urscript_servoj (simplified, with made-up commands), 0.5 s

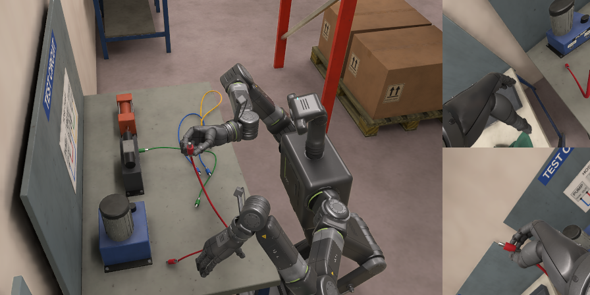R joints 145 10 -92 93 -132 64 -1, 479 147 1436, 54 84 7, 84 -54 0, 11, tips 15 32 124, 24 58 125, 6 56 126, -10 43 56, -22 42 51. L joints 107 60 -52 98 84 -114 33, 434 353 1192, -12 0 -99, -99 0 12, 96, tips 15 12 123, 21 -106 124, 4 -106 125, -13 -107 122, -28 -104 102. Torso joints 246. Base. Camera 600 1041 2264, -17 -72 -67, -98 22 1
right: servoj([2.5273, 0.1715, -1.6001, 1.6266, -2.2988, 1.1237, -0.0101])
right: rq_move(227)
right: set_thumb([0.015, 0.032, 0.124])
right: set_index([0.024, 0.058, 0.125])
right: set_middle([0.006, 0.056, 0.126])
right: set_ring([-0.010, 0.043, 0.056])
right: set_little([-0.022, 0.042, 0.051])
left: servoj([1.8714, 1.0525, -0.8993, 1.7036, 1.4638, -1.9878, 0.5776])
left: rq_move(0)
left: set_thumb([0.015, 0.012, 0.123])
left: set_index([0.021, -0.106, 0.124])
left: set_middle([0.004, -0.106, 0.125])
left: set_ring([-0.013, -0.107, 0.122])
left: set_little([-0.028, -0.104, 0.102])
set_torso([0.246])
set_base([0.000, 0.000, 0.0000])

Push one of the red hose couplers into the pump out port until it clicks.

right: servoj([2.4504, 0.2648, -1.6469, 1.9348, -2.2633, 1.1762, 0.0534])
right: rq_move(255)
right: set_thumb([0.019, 0.054, 0.116])
right: set_index([0.022, 0.046, 0.120])
right: set_middle([0.005, 0.047, 0.121])
right: set_ring([-0.011, 0.042, 0.056])
right: set_little([-0.021, 0.042, 0.051])
left: servoj([1.8684, 1.0542, -0.9002, 1.7053, 1.4632, -1.9855, 0.5772])
set_base([0.000, 0.000, 0.0001])
